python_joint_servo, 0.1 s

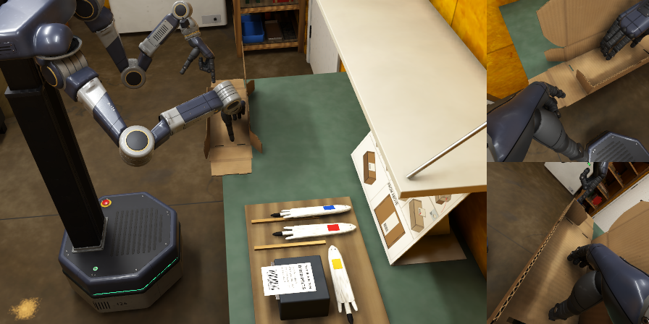R joints 41 60 -77 75 89 -70 -64, 521 -120 856, 8 1 -100, 6 100 1, 92, tips 15 -7 124, 21 100 125, 4 100 125, -12 101 121, -28 99 105. L joints -4 23 14 107 25 -115 5, 421 138 907, -35 -39 -85, -93 19 30, 72, tips 16 13 123, 15 -106 124, 6 -43 74, -10 -40 66, -21 -39 60. Torso joints 568. Base. Camera 494 -1429 1870, 3 74 -67, 99 -9 -5
right.servo_j([0.724, 1.047, -1.349, 1.302, 1.549, -1.224, -1.115])
right.gripper.move(0.092)
right.move_thumb(0.015, -0.007, 0.124)
right.move_index(0.021, 0.100, 0.125)
right.move_middle(0.004, 0.100, 0.125)
right.move_ring(-0.012, 0.101, 0.121)
right.move_little(-0.028, 0.099, 0.105)
left.servo_j([-0.062, 0.398, 0.244, 1.874, 0.434, -2.001, 0.088])
left.gripper.move(0.072)
left.move_thumb(0.016, 0.013, 0.123)
left.move_index(0.015, -0.106, 0.124)
left.move_middle(0.006, -0.043, 0.074)
left.move_ring(-0.010, -0.040, 0.066)
left.move_little(-0.021, -0.039, 0.060)
torso.move(0.568)
base.move(0.000, 0.000, 0.000)

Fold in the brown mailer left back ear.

right.servo_j([0.711, 1.027, -1.362, 1.269, 1.540, -1.211, -1.129])
right.gripper.move(0.077)
right.move_thumb(0.019, 0.005, 0.126)
right.move_middle(0.002, 0.104, 0.126)
right.move_little(-0.028, 0.101, 0.105)
left.servo_j([-0.007, 0.583, 0.228, 1.594, 0.399, -1.990, 0.017])
left.gripper.move(0.073)
left.move_index(0.016, -0.107, 0.123)
left.move_middle(0.007, -0.043, 0.074)
torso.move(0.567)
